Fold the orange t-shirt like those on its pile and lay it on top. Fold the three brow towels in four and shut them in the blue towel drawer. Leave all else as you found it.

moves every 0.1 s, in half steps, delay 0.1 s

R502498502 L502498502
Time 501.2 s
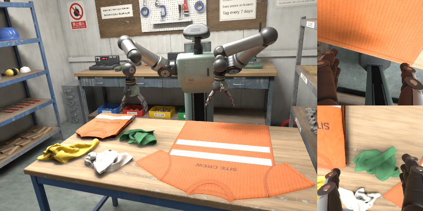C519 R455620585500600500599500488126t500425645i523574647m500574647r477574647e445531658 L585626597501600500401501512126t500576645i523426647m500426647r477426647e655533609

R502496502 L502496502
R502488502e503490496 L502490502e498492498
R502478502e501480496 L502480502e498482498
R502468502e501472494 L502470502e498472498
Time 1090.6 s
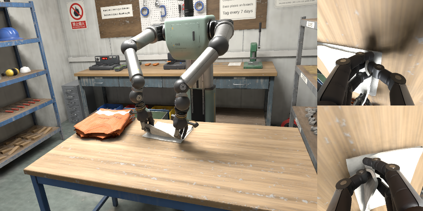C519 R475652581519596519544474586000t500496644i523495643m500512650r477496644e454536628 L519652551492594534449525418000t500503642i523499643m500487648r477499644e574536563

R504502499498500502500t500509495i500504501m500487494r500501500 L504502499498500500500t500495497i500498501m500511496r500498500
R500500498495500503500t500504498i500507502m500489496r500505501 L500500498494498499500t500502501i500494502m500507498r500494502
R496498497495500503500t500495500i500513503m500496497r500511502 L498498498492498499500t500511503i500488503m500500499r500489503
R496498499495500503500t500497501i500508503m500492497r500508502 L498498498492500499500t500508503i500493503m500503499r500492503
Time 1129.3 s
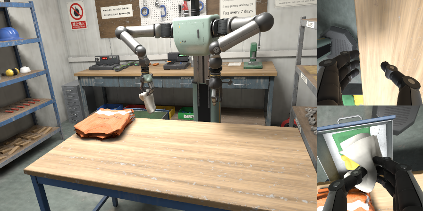C519 R470627686501600500592500462015t500485644i523514646m500518647r477515646e430517734 L578620596500600500458500409045t500532645i523469647m500469646r477469647e642513594

hold
hold
hold
hold
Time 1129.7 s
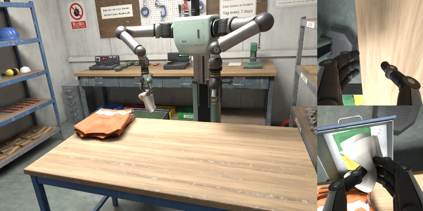C519 R470627686500600500592500462015t500485644i523514646m500518647r477515646e430517735 L578620596500600500458500409045t500532645i523469647m500469646r477469647e642513594

hold
R502498500
hold
hold
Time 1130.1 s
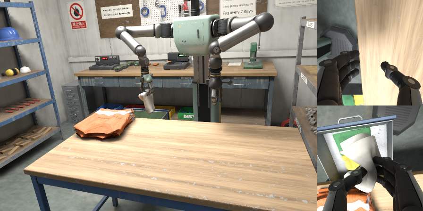C519 R470627686500600500592500462015t500485644i523514646m500518647r477515646e430517735 L578620596500600500458500409045t500532645i523469647m500469646r477469647e642513594

hold
hold
hold
hold
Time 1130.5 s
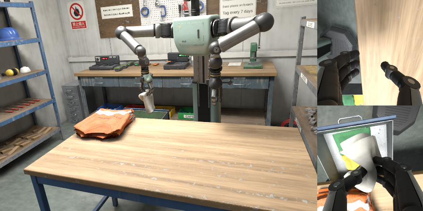C519 R470627686500600500592500462015t500485644i523514646m500518647r477515646e430517735 L578620596500600500458500409045t500532645i523469647m500469646r477469647e642513594

hold
hold
hold
hold
